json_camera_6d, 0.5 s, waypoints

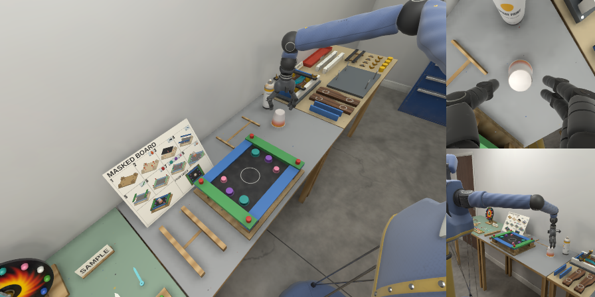R 334 -244 1220, 6 67 74, 100 -9 0, 85, tips 0 -54 176, 15 53 178, -15 53 178. Base. Camera 1773, -7 -67 -74
{"arm": {"position": [0.334, -0.244, 1.220], "rotation": [-0.062, -0.735, 0.675, 0.996, -0.088, -0.004], "gripper": 0.085, "thumb": [0.000, -0.054, 0.176], "index": [0.015, 0.053, 0.178], "middle": [-0.015, 0.053, 0.178]}, "base": [0.000, 0.000, 0.000]}

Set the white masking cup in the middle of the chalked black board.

{"arm": {"position": [0.334, -0.212, 1.254], "rotation": [-0.055, -0.733, 0.678, 0.996, -0.086, -0.013], "gripper": 0.085, "thumb": [0.000, -0.055, 0.176], "index": [0.015, 0.053, 0.178], "middle": [-0.015, 0.054, 0.178]}, "base": [0.000, 0.000, 0.001]}
